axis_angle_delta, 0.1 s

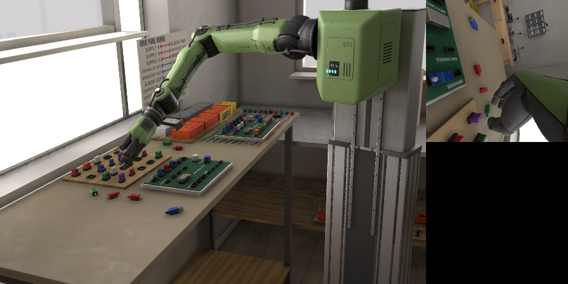R 494 -483 76, 48 -42 -77, 75 66 11, 23, tips 15 29 124, 23 66 125, 6 67 125, -10 41 65. Base. Camera 1311 617 545, -70 -65 -30, -67 74 -4

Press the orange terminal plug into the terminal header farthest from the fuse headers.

position: -0.4 -2.3 0.1; rotation: -0.09 -0.22 -0.97 13.4; gripper: 2.7; thumb: -0.1 -0.3 0.1; index: 0.0 0.2 0.0; middle: 0.0 0.0 0.0; ring: 0.0 0.0 0.1
base: 0.0 0.0 0.0
